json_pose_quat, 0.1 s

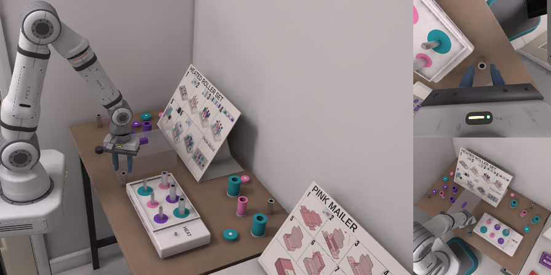R 369 60 81, 0 0 -100, -94 34 0, 37. Base. Camera 349 -1252 1085, 19 81 -56, 98 -19 5
{"arm": {"position": [0.369, 0.060, 0.081], "rotation": [0.001, -0.575, 0.818, 0.000], "gripper": 0.037}, "base": [0.000, 0.000, 0.000]}

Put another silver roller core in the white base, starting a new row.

{"arm": {"position": [0.369, 0.060, 0.075]}}
